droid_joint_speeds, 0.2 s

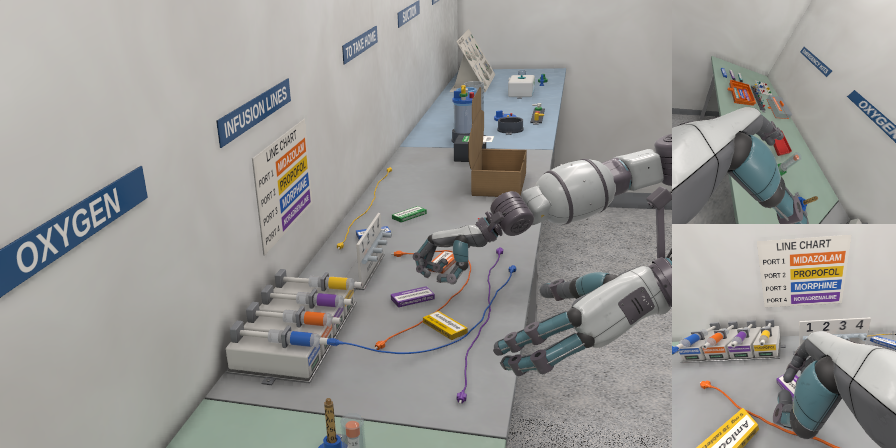R joints 86 79 -69 101 -126 24 -104, 798 -468 69, 38 48 -79, 89 -42 17, 6, tips 24 40 133, 26 76 135, 8 55 93. L joints 84 64 -27 143 43 -98 143, 638 267 381, 75 -49 -44, -46 -87 18, 119, tips 21 13 152, 30 -130 154, 6 -130 154. Torso joints 409. Base. Camera 734 1191 907, 16 -91 -38, -99 -14 -7

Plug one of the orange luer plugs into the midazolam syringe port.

[0.08, -0.48, 0.18, 0.02, -0.40, 0.72, 0.42, 0.96, 0.000, 0.000, 0.000, 0.000, 0.000, 0.000, 0.000, 0.000, 0.000, -0.01, 0.01, 0.01, 0.00, 0.00, 0.01, 0.00, 0.00, 0.000, 0.000, 0.000, 0.000, 0.000, 0.000, 0.000, 0.000, 0.000, 0.000, 0.000, 0.000, 0.00]
